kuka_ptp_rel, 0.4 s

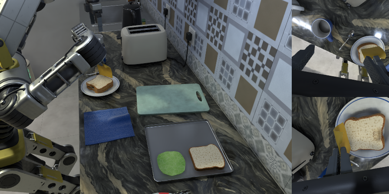R joints 119 2 -102 93 -85 69 -23, 435 105 137, 38 17 -91, -83 -37 -42, 4. L joints 135 37 -119 70 -58 103 -152, 487 272 263, 0 0 -100, 0 -100 0, 110. Torso joints 335. Base. Camera 143 -919 718, 37 70 -61, 88 -48 -1

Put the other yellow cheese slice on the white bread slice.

R: PTP_REL {A1 -0.86, A2 1.38, A3 -3.55, A4 8.94, A5 -7.97, A6 -4.62, A7 9.72}
